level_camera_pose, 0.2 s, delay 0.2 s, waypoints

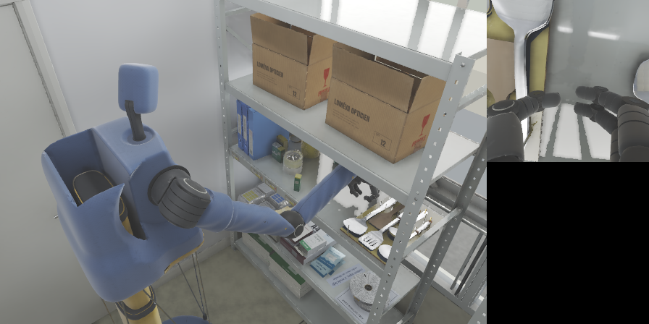R 558 1320 1382, -1 100 -4, -66 2 75, 22, tips 0 -23 158, 15 21 160, -15 21 160. Base. Camera 2371, -2 62 79, 100 3 0
R639830595499600496434502575022t500500500i500500500m500500500 B500500500

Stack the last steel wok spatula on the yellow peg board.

R629833618499600497433502575022t500500501i500500501m500500501
